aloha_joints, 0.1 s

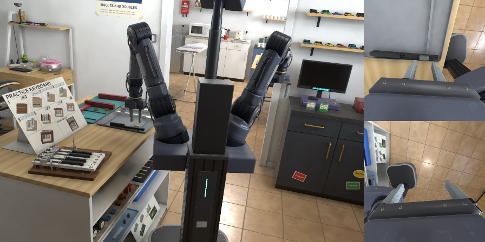R joints 32 -9 2 104 -18 75 -27, 287 -426 1108, 0 0 -100, 0 -100 0, 110. L joints 4 8 -26 131 -21 35 -32, 279 337 921, -1 -4 -100, -33 -94 4, 38. Torso joints 536. Base. Camera -1342 222 1544, 93 -8 -35, -6 -100 8
[0.065, 0.132, -0.451, 2.290, -0.370, 0.619, -0.551, 0.35, 0.556, -0.153, 0.035, 1.812, -0.306, 1.316, -0.468, 1.00, 0.536, 0.000, 0.000, 0.000]

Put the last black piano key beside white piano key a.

[0.069, 0.137, -0.453, 2.292, -0.368, 0.610, -0.555, 0.35, 0.556, -0.153, 0.035, 1.812, -0.306, 1.316, -0.468, 1.00, 0.536, 0.000, 0.000, 0.000]
